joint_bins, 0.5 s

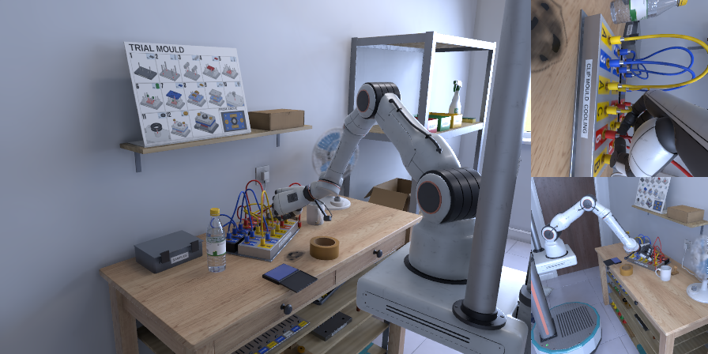R joints 28 51 94 -55 -41 -13, 781 -262 69, 61 -43 -67, 58 82 1, 0, tips 24 57 153, 26 78 155, 9 64 89, -14 61 80, -31 59 72. Torso joints 554. Base. Camera -204 905 641, 66 -71 -25, -74 -68 0

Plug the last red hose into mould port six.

128 128 128 128 128 128 0 125 100 142 123 155 142 128 126 136 128 126 136 128 126 134 128 128 128 128
